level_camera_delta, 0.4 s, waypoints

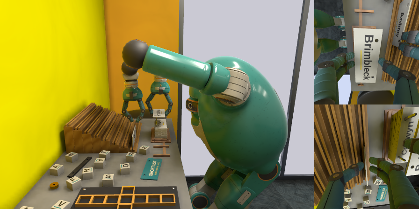R -105 311 969, 6 100 -2, 100 -6 0, 11, tips 0 -15 145, 12 13 146, -12 14 146. L 7 291 1016, -5 100 -2, -100 -5 2, 55, tips 0 36 146, 12 -35 147, -12 -36 147. Base. Camera 414, 0 24 97, 100 1 0

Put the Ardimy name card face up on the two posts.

R502516499503499510501t500500500i500499500m500500500 L508519500500498495498t500498500i500502500 B500500500
